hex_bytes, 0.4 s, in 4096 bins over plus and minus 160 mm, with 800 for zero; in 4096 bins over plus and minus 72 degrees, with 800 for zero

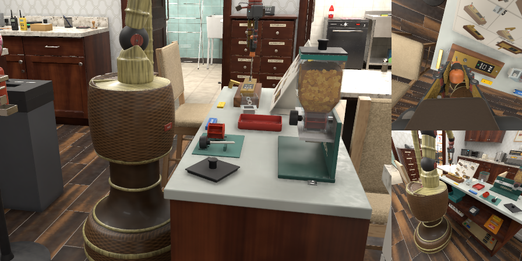R 278 234 1957, 0 100 0, 19 0 -98, 31. Base. Camera 1241, 0 33 94, 100 0 0

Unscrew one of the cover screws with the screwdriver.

7E68198047FE809D7AFF6800800800
